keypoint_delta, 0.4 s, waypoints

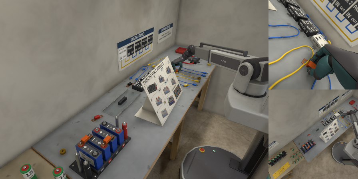R 386 747 1452, 1 100 0, -97 1 22, 16, tips 16 29 122, 24 60 122, 5 59 122, -8 29 72, -16 30 62. Base. Camera 762, 0 55 83, 100 0 0

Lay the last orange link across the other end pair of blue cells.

R500469500484500504513500497t501518494i499494498m500491497r500498494l500500498 B500500500
